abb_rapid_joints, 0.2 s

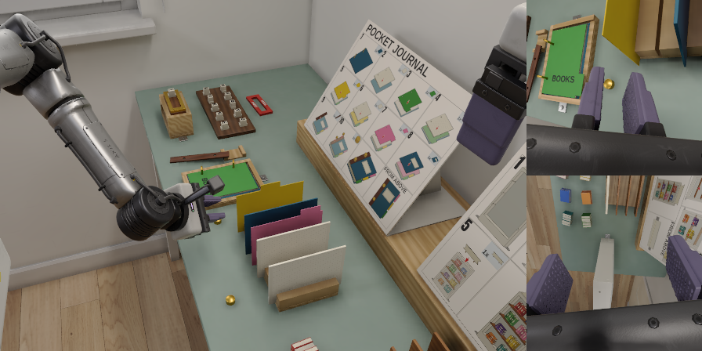R joints 102 11 -81 77 -77 97 -38, 544 33 543, -2 13 -99, 95 30 2, 94. L joints 9 74 -69 116 -26 -69 -103, 344 473 108, 73 43 -53, 2 -79 -61, 22. Torso joints 531. Base. Camera 229 -244 768, 23 75 -62, 96 -30 0
T_ROB_R: MoveAbsJ [102.2,10.5,-80.7,77.1,-76.7,97.1,-38.2], vmax, fine, tool0;
T_ROB_R: g_MoveTo 94.0;
T_ROB_L: MoveAbsJ [8.7,74.3,-68.5,116.2,-26.4,-68.7,-102.8], vmax, fine, tool0;
T_ROB_L: g_MoveTo 22.0;
Set_torso [530.8];
Set_base [0.0,0.0,0.0];

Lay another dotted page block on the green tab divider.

T_ROB_L: MoveAbsJ [9.6,74.7,-67.0,119.3,-22.5,-63.9,-98.9], vmax, fine, tool0;
